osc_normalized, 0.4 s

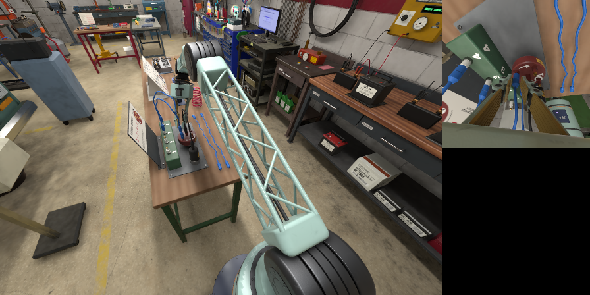R 923 123 938, -50 29 -82, -51 -86 1, 26. Camera 55 181 1585, 65 -25 -72, -36 -93 0

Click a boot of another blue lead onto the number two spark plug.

[0.199, -0.247, 0.265, -0.007, -0.071, 0.028, 0.70]
